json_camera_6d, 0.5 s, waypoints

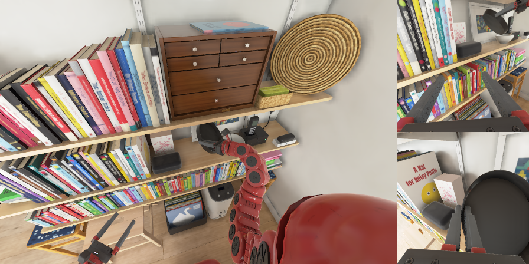R 19 52 753, -75 -12 64, 64 -33 69, 6. L -323 379 622, 33 -54 78, 95 21 -25, 80. Camera 762, 0 -72 -69
{"right": {"position": [0.019, 0.052, 0.753], "rotation": [-0.126, -0.936, -0.329, 0.645, -0.329, 0.690], "gripper": 0.006}, "left": {"position": [-0.323, 0.379, 0.622], "rotation": [0.031, -0.815, -0.579, 0.945, 0.212, -0.248], "gripper": 0.080}}

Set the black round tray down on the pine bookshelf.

{"right": {"position": [-0.030, 0.155, 0.829], "rotation": [-0.701, -0.683, -0.206, 0.502, -0.677, 0.537], "gripper": 0.000}, "left": {"position": [-0.323, 0.379, 0.622], "rotation": [0.031, -0.814, -0.579, 0.945, 0.213, -0.248], "gripper": 0.080}}
